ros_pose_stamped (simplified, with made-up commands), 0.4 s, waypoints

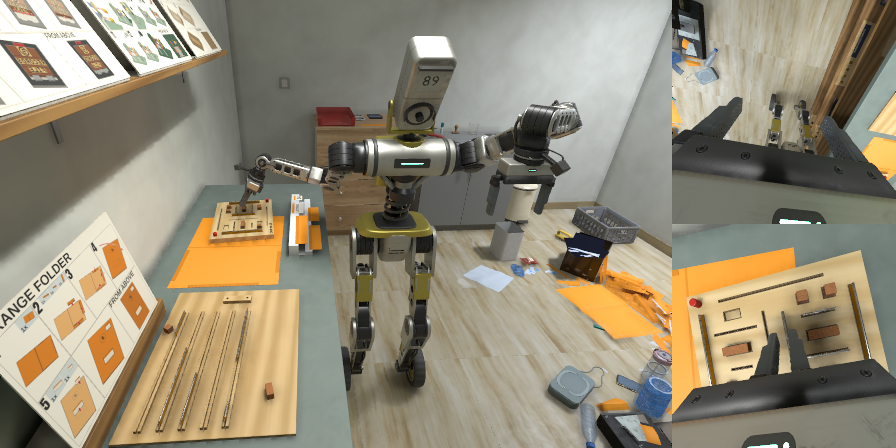R -239 -620 925, 6 -50 -87, -99 -11 -1, 15. L 464 155 1226, 0 0 -100, 0 -100 0, 110. Base. Camera 1208 -337 1603, -87 7 -48, 8 100 2
right_pose: {position: {x: -0.2389, y: -0.6203, z: 0.9254}, orientation: {x: 0.719, y: -0.645, z: 0.195, w: 0.169}}
right_gripper: {position: 0.0146}
left_pose: {position: {x: 0.4641, y: 0.1554, z: 1.2259}, orientation: {x: 1.000, y: 0.001, z: 0.000, w: 0.000}}
left_gripper: {position: 0.1100}
base: {forward: 0.0000, left: 0.0000, turn_left: 0.000}

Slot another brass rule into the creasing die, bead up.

right_pose: {position: {x: -0.2389, y: -0.6202, z: 0.9253}, orientation: {x: 0.720, y: -0.644, z: 0.195, w: 0.168}}
left_pose: {position: {x: 0.4640, y: 0.1554, z: 1.2261}, orientation: {x: 1.000, y: 0.001, z: 0.000, w: 0.000}}
base: {forward: 0.0158, left: 0.0000, turn_left: 0.002}
